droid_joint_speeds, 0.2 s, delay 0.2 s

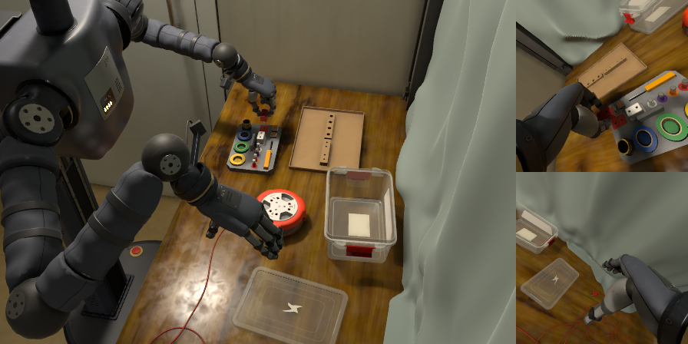R joints 49 61 -23 123 62 -98 40, 489 -312 383, 0 0 -100, 100 0 0, 96, tips 15 -12 123, 21 106 124, 4 106 125, -13 107 122, -28 104 102. L joints -30 49 10 121 31 -51 25, 391 387 85, 4 0 -100, -100 -4 -4, 7, tips 15 -31 124, 16 -62 125, 7 -45 62, -10 -43 56, -22 -42 50. Torso joints 745. Base. Camera 646 -853 1123, -16 68 -72, 98 19 -4

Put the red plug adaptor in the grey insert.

[0.01, -0.01, -0.01, 0.00, 0.00, 0.00, 0.00, 0.00, 0.000, 0.000, 0.000, 0.000, 0.000, 0.000, 0.000, 0.000, 0.000, 0.000, 0.000, 0.000, 0.000, 0.000, 0.000, 0.00, -0.01, -0.01, -0.02, 0.00, 0.02, -0.01, 1.00, 0.000, 0.000, 0.000, 0.000, 0.000, 0.000, 0.000, 0.000, 0.000, 0.000, 0.000, 0.000, 0.000, 0.000, 0.000, 0.000, 0.000, 0.000, 0.00]
